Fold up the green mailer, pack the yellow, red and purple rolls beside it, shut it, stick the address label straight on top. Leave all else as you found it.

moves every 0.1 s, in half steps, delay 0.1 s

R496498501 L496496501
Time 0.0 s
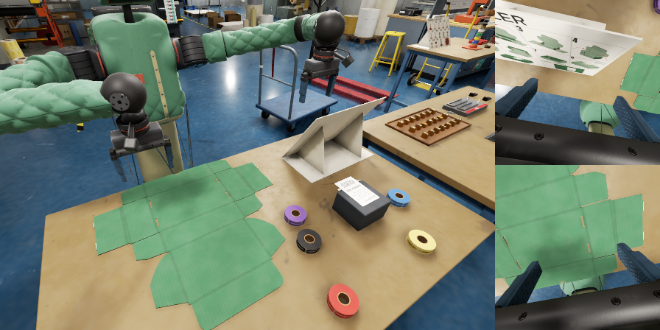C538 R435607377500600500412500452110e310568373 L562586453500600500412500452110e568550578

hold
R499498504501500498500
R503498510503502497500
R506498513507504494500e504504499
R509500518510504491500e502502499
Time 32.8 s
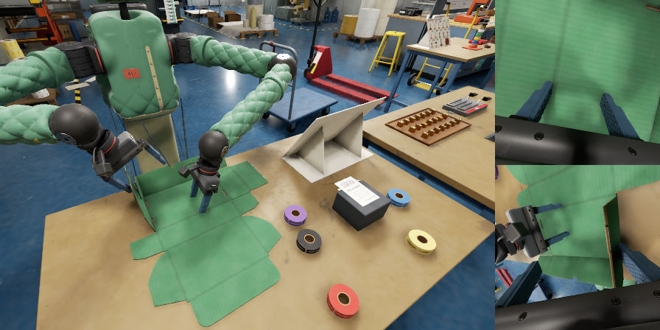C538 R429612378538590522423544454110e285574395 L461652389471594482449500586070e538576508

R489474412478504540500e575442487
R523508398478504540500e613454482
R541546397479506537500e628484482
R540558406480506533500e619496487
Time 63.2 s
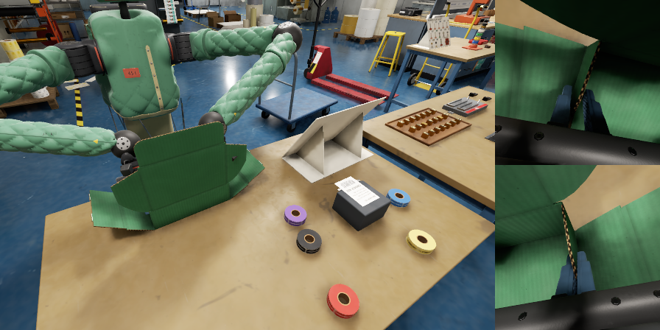C538 R427647376530580447413500450002e288575394 L480645410507599488414500449018e540547518

L532408526502500506505e517474545
L561424545503502510500e532490570
L582448560504502513503e541508586
Re510506497 L593462569504502515500e544520596
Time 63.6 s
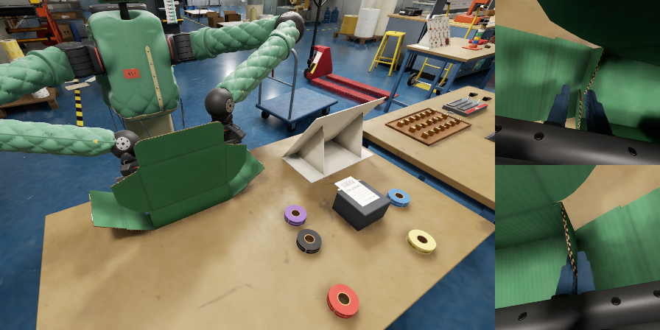C538 R427647376530579447413500450002e288575394 L486630415504599489414497449023e544542528

L594464569504502515500e540522595
L594470569504502515500e535524592
L587484565503500518495e530534585
L569526551497500520500e526548570
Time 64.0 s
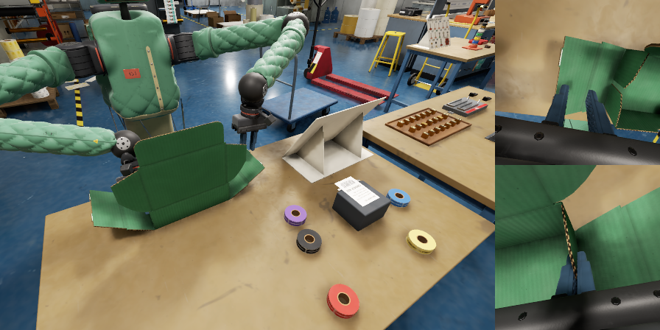C538 R427647376530579447413500450002e288574394 L505623428492599491414489451026e553545550

L542572532493500521494e520564542
L518590512492500517500e513560515
L500574500493500512500
L493542498
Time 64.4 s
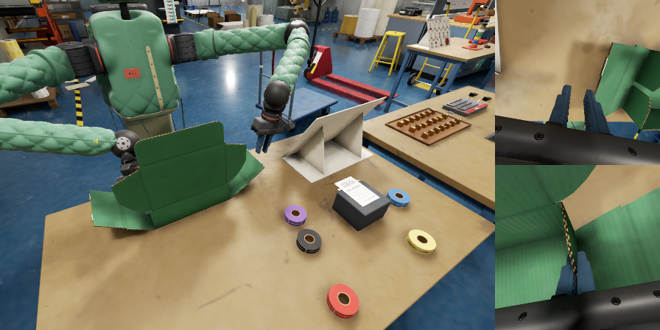C538 R427647376530579447413500450002e288574394 L516636436478597487416474452020e558558563

hold
hold
hold
L445484476491500513505
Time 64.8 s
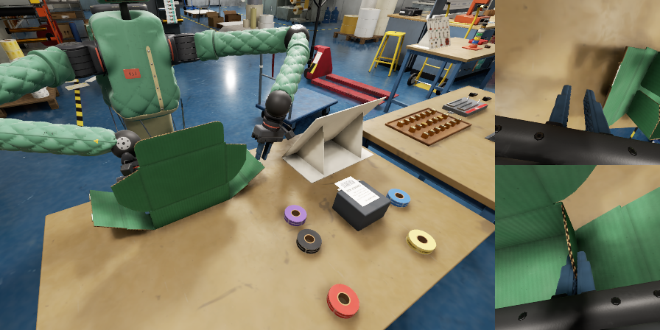C538 R427647376530579447413500450002e288574394 L515639436476596486417473452020e558559563

L396472455482502526522e495518460
L383464446480502533500e493520454
L403466451482500532518
L416472455484500530500
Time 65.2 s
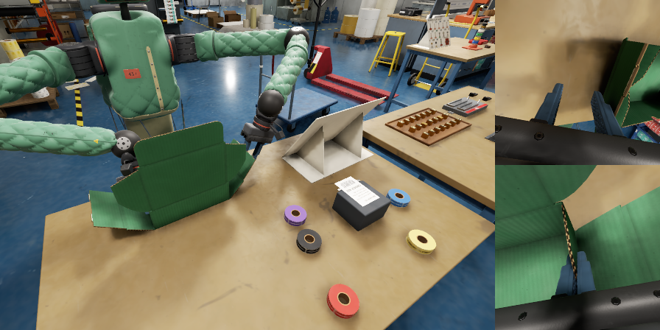C538 R427647376530579447413500450002e288575394 L500635429463590478421457455042e557561559

L424486459484500525510
L424498461486500523500e494538458
L428502460489500520500e490532451
L429506462491500513500e485522442
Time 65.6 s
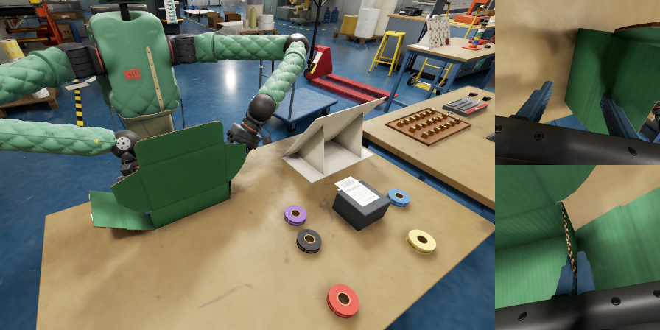C538 R427647376530579447413500450002e288574394 L483632419446578469432437461069e557568551

L431508463497500505505
L447512476505500490500
L469520486514500475500
L488524493517500466500
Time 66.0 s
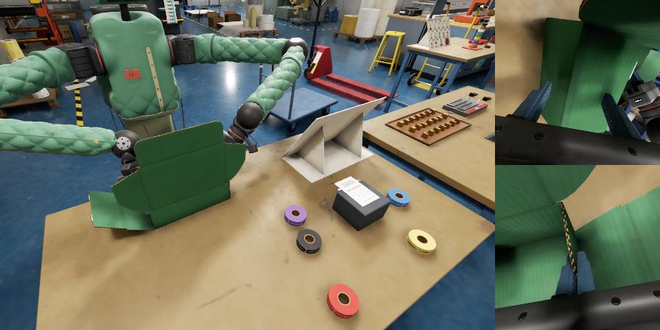C538 R427647376530579447413500450002e288575394 L472634413444577468433436462074e554568543

L496526495521500465490e465450423
L503532495521500465500e460450420
L505530495519500465486
L508534491519500463500
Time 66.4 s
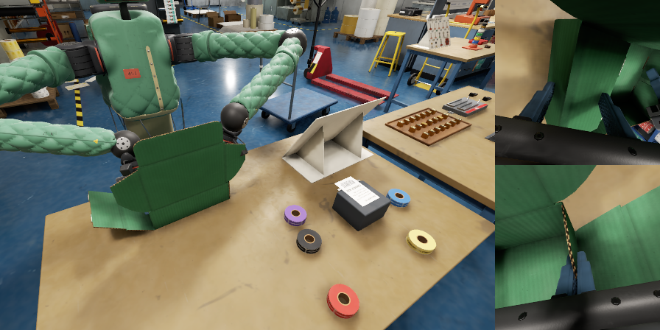C538 R427647375530579447413500451002e288574394 L471639411464591479421458455064e548556531

L509536489519502465490
L513538488518502468491
L513538488516500470490e454488428
L516532491512500476494e460490441
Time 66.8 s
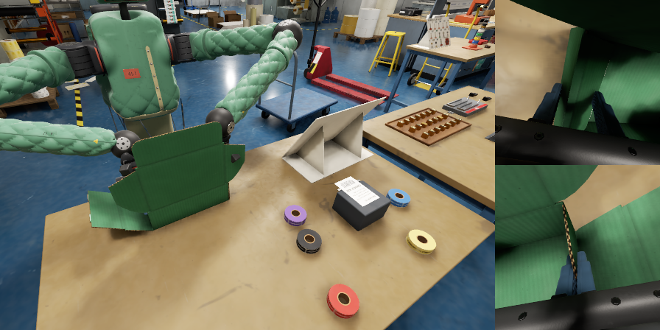C538 R426647375529579446413499451002e288574394 L473645410487599493414485451045e540548517

L515524494508500483492
L512520497504500493500
L508510500501500498482
L509506504
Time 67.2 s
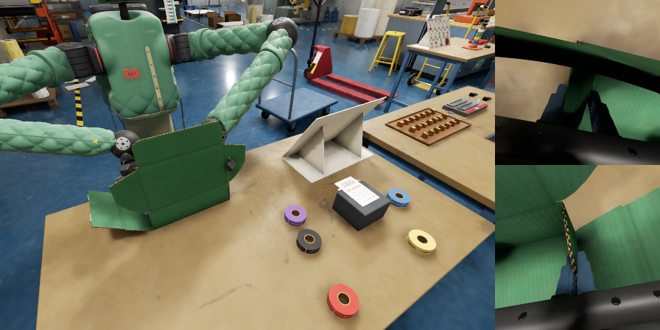C538 R426647375530579447413500451002e288574394 L476650408500600500413500450031e534546510

L510506507500500500490
L513506509499500498490
L515506510501500498490
L510508507501500498490
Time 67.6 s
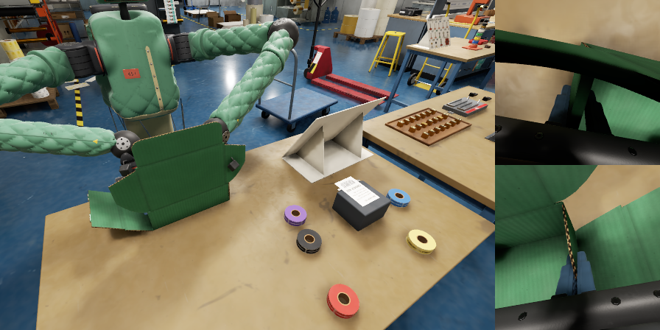C538 R426647375529579447413500451002e288574394 L478650409499600499413499451017e536546512

L508508506501500498492
L503506503501500498494
R504506505 L503506503501500498495
hold
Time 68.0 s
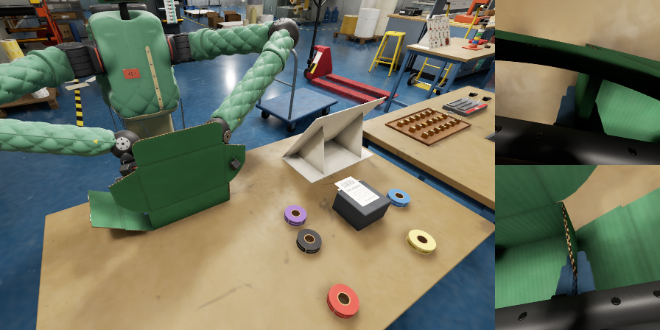C538 R426647375530579447413500451002e288574394 L479650409500600500413500451009e536546512

L503506503498500499505
L503504503480500489500
L503500503460500476500e502474514
L501486504448500469500
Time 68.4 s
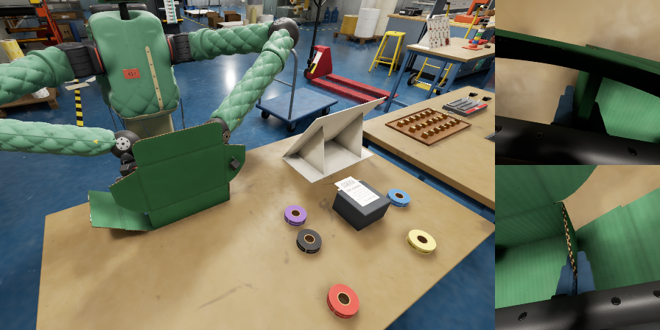C538 R427647375530579447413500451002e288574394 L479651409503600496413500450014e536545512

L501480502451500473495
L499492502466500483500e501494504
L501504502e498506492
L500512500e496514487
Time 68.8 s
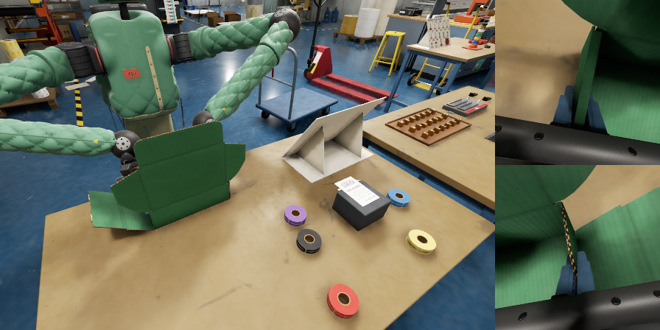C538 R427647376530579447413500450002e288574394 L479649410520591464413500450010e537539517

L501518502500502500497e496520485
L501524502
L500530500
L498534501
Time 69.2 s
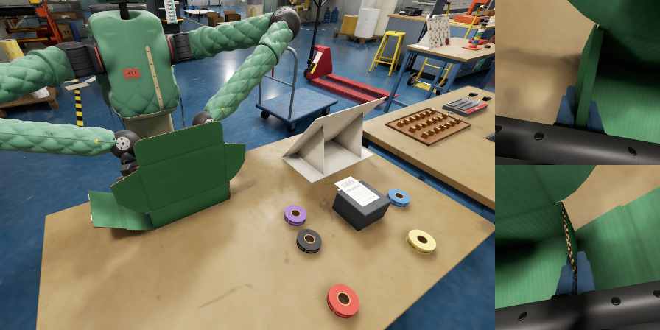C538 R427647376530579447413500450002e288574394 L479649410521591464413500450009e537539516

L498538501
L498540501e505540488
L500542500e510550493
L500542500e513558494
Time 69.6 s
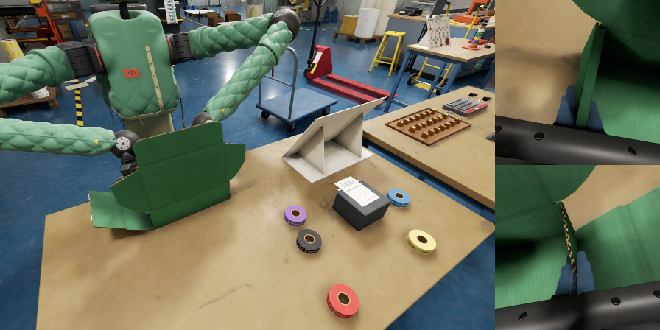C538 R427647376530579447413500450002e289575394 L479650410521591465414501449010e537540516

L500540500e510558493
L500530500
L500520500
L499512498
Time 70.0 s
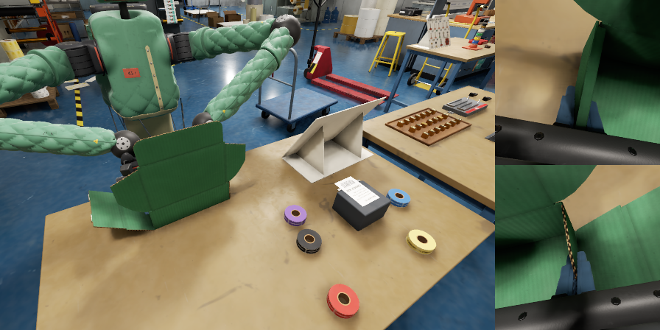C538 R427647376530579447413500450002e289575394 L479650410521592466414501450009e539545517

L499508498
L499506498
hold
hold
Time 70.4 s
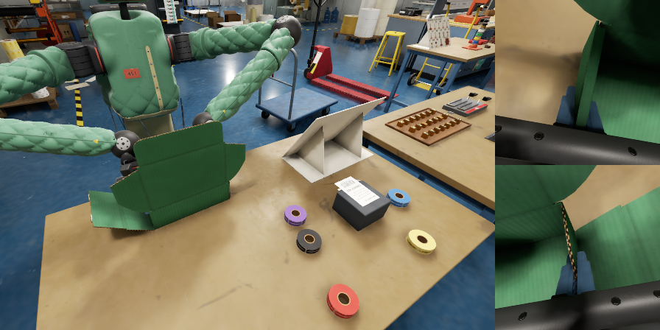C538 R427647376530579447413500450002e288574394 L479650410520592466414500450009e539545517

L499518498
L500530500
L500538500
L500542500
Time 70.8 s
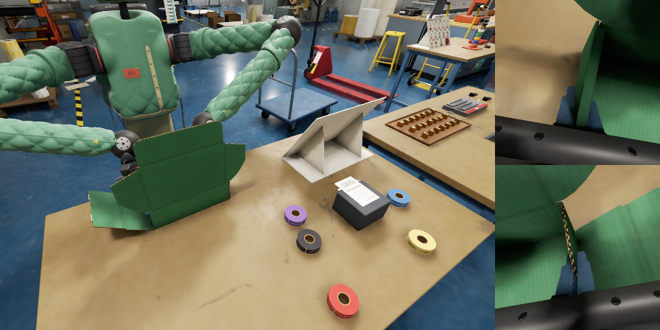C538 R427647376530579447413500450002e288574394 L479650410520592466413500450009e539545517

L500546500
L500548500
hold
hold
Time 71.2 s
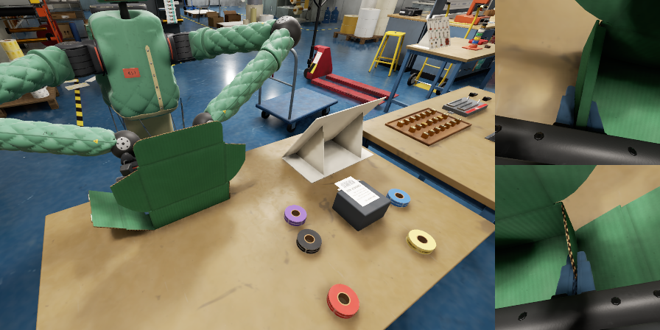C538 R427647376530579447413500450002e289575394 L479651410520592466413500450009e539546517

L501538498
L501526498e497514490
L501516498
L499506498
L499504498
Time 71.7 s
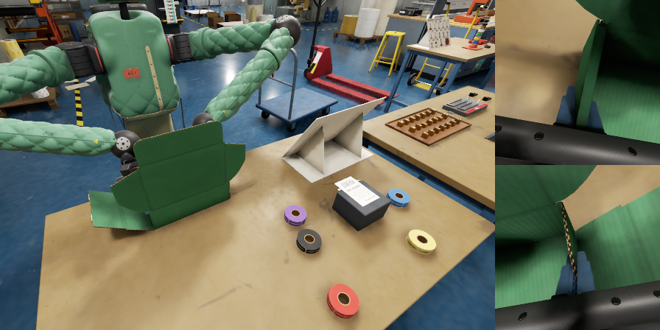C538 R427647376530579447413500450002e288575394 L479651410520592467413501450009e539545517

hold
hold
R501500502498500499522
R501490504498500499524
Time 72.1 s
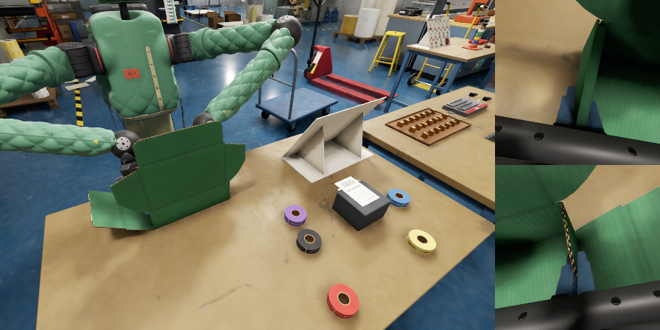C538 R427647376530579447413500450002e288574394 L479651410520592466413500450009e539545517

R498464507
R495432510500500500517e494470502
R486402510502500501500e483452505
R473390506507498502500e470444511
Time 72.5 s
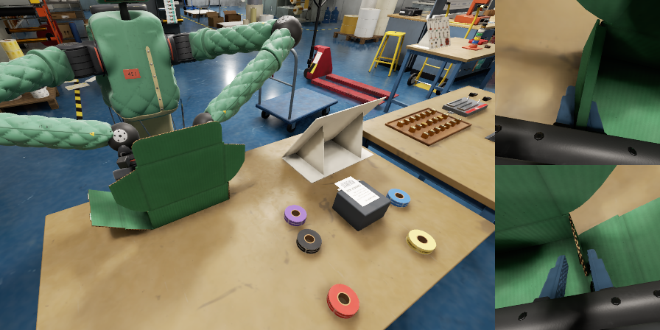C538 R426639377530579447413500451030e287572394 L479651410519592466413500451009e539545518

R440416488525498507500
R408450468542498515500
R390474457553496518500
R385480454555496518500
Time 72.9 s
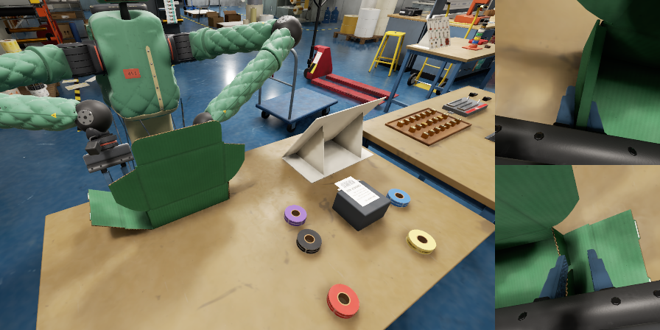C538 R412624373525590464414504450030e275562398 L479651410519592466413500451009e539545518

R385484454555496518500e452502520
R387494455554496516491e465508514
R415532466542496502500e470528511
R441574475531498491492
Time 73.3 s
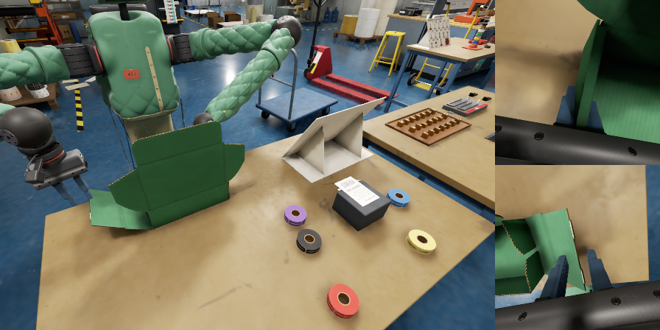C538 R388623363517598504415517450021e260564405 L479651410519592466413500451009e539545518

R473592491520500488500
R496578499510500491500
R505546505505500495500
L504504501495498497500
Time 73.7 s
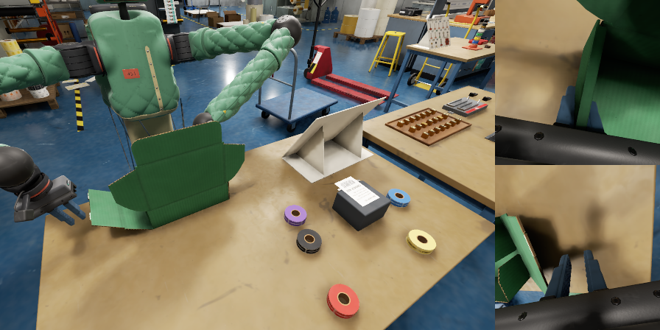C538 R385639361523596513416527452020e257571406 L479651410519592466413500451009e539545518

R501498504
hold
R501498502
hold
R524490518502500493505
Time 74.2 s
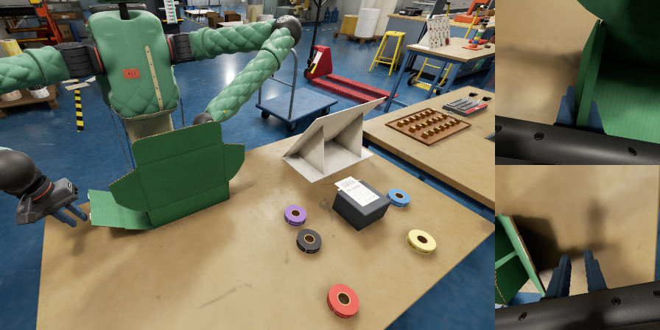C538 R385640361524596514416527453020e257572406 L479651410519592466413500451009e539545518

R569476551510498478500e525512487
R594466569516498468522e531514485 Le494508487
R593462563518500468500e531516485
R584478555517500472519e535526484
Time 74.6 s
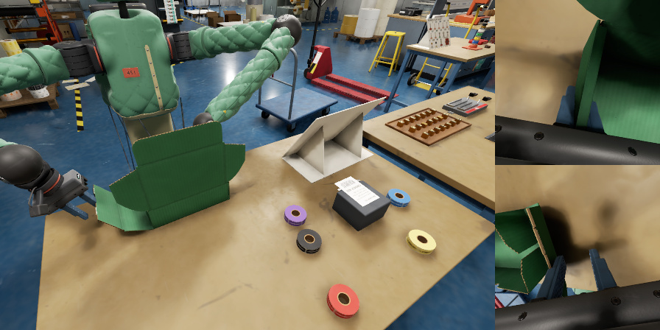C538 R395635368536591520421541454041e259573405 L479651410519592466413500451009e539544518

R583482549515500473500
R575490545513500473510
R571500544512500478500
R568504543510500483500e541530484
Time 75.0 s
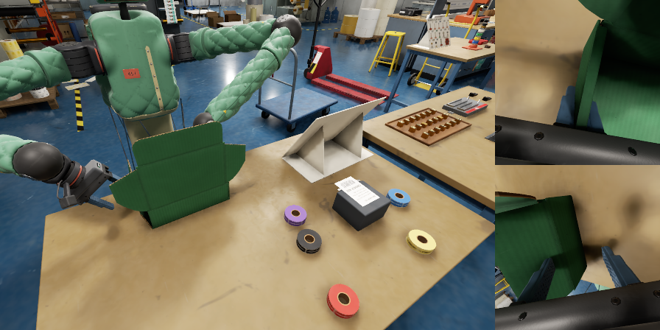C538 R412632378551581529430559460070e264578402 L479651410519592466413500451009e539544518

R568508543505500490500e552518479 Le499520490
R559508537499498502505
R539518526488498518500
R518520512482500530500
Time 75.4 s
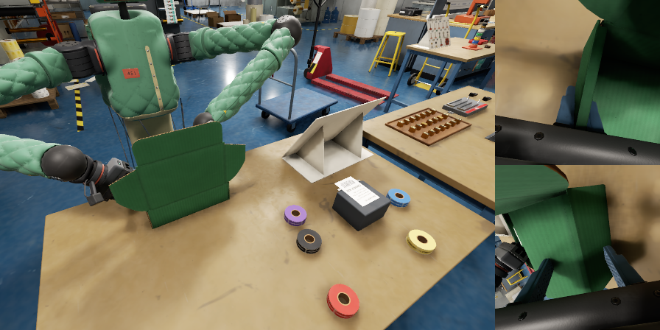C538 R425634386557576532434565462074e271581399 L479651410519592466413500451009e540545518

R507526504479500535500
R503528497479500535489e569460480
R502530493479500535500
R501528489479500535479
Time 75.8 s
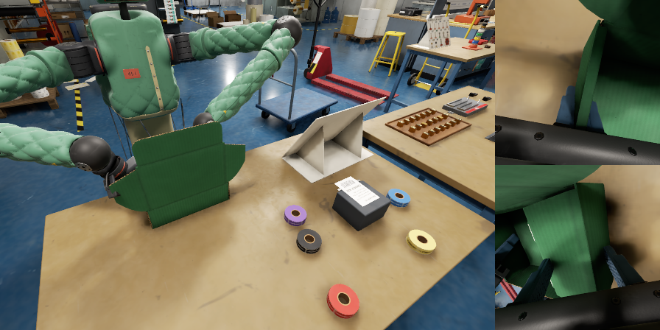C538 R428639387539589522423545455075e282573396 L479651410519592466413500451009e539545518

R501530487479500535500
R502530487480500533490
R501530483482500532491e582476489
R504530484485500527490e576484491
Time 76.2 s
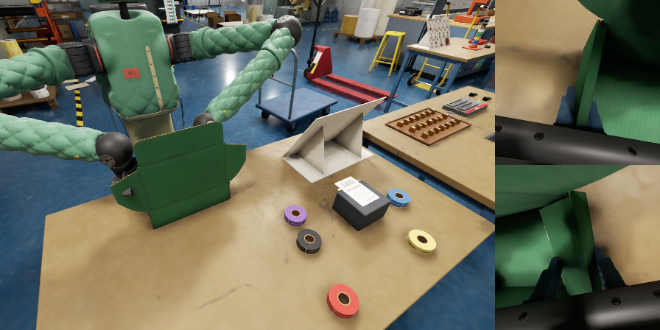C538 R427645384513599507414515450046e299565392 L479651410520592467413500450009e539545518

R502524485487500520494
R501522489493500510497
R498518492
R495508495500500500479
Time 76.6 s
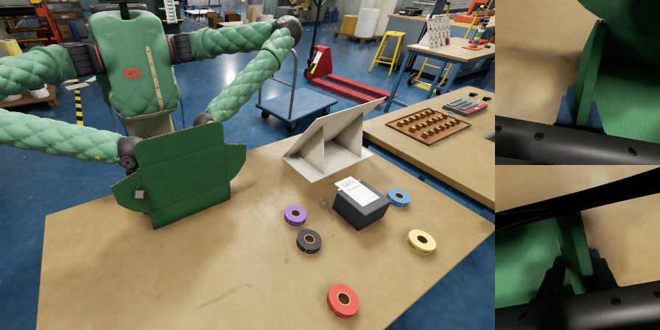C538 R428651381500600500413500450039e305563392 L479651410520592467413500450009e539545518

R490500495
R489500497498500501490
R488502495499500502490
R488502495499500502490
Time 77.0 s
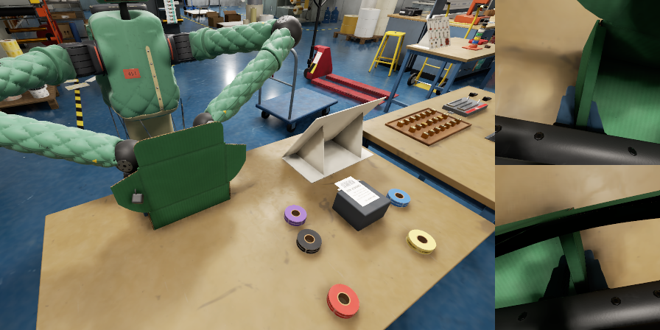C538 R426651380501600500414501450022e303564392 L479651410520592467413500450009e539545518

R493504498499500502492
R496504499499500502493
R499502502498500501495
R499502502500500500495
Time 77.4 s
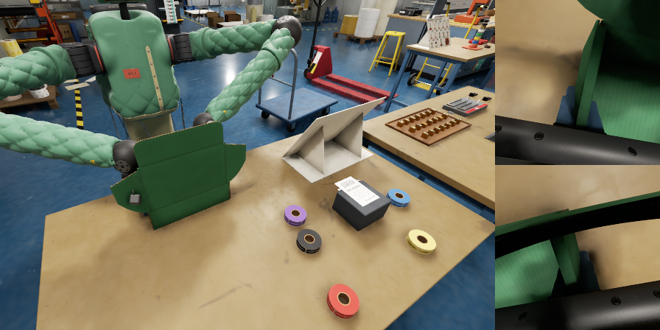C538 R425651379500600500414500450009e303563392 L479651410520592466413500450009e539545518

R499500502488500495505
R498498501468500484500
R498494501452500472500e462492507
R499484502448500469500
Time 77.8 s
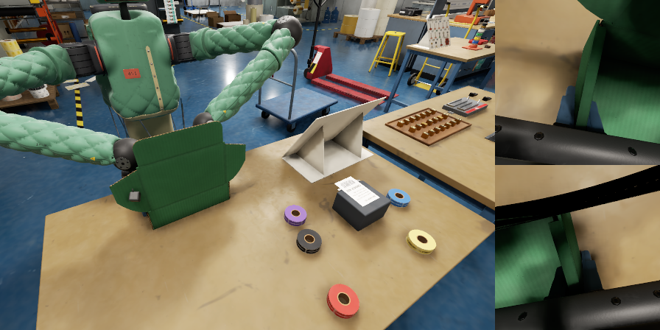C538 R425651379504600491413499450014e300563392 L479651410519592466413500451009e539545518

R501484504457500475495 L499498502495500497521
R501496504477500486500 L497486503
R501508502 L497466503495500497522
R501516502500500500497 L499448502498500499500e497478505
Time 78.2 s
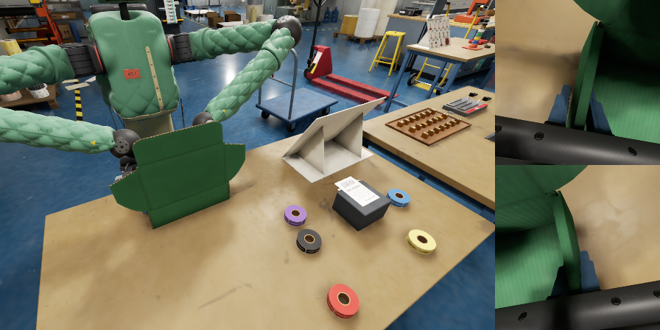C538 R425649379520591464413500450010e293562394 L479650410520592465413500451030e539544518

R499524502 L498426507502500501515e497466511
R499532502 L496406514507500504500e497458518
R499538502 L502400529512500507519e503460532
R499544502 L516410548517500510500e511468547
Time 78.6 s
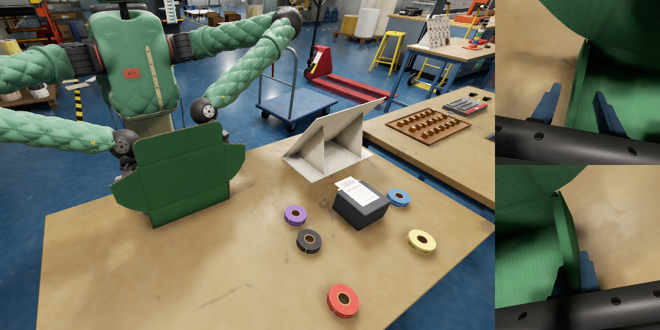C538 R425649379521591464413500450010e293562394 L478636411519592466413500451048e539537522

R499546502501500502507 L535430563520500511515e524484564
R499546502 L555454576520500511500e532498576
R500546500 L563474574517500510508e535508577
L558482565513498509500e527512567
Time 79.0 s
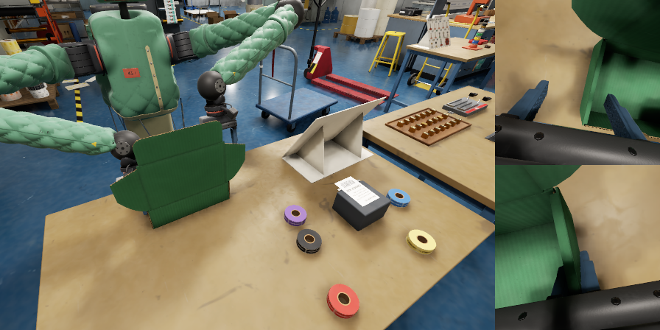C538 R425651379519592465413500450010e294563393 L484621423513597478413500451082e544531536

R499542498 L539486543510498505500
L518494520
hold
hold
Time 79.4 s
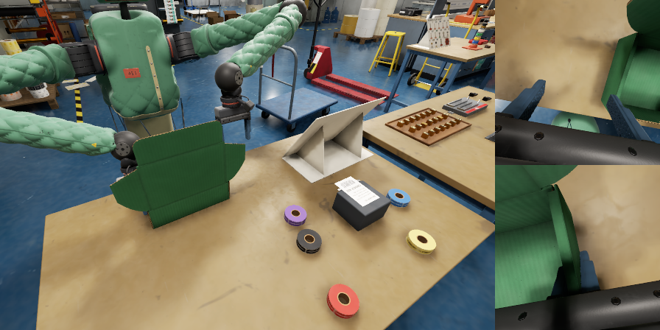C538 R425651379518592467413499450009e294563393 L493618432508598485413500450090e548533547

hold
R501510498493500496521
R501478498493498496524e496494501
R501450498e497482503
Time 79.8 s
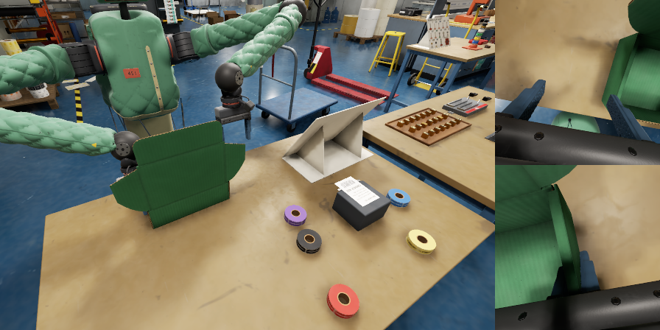C538 R425651379518593467413499450010e294562394 L493619432509598485413500450090e548533547

R499426502495500495536e491470505
R491408513502502499500e493462506
R482396518507500504520e492458509
R460400513513500509500e472462512
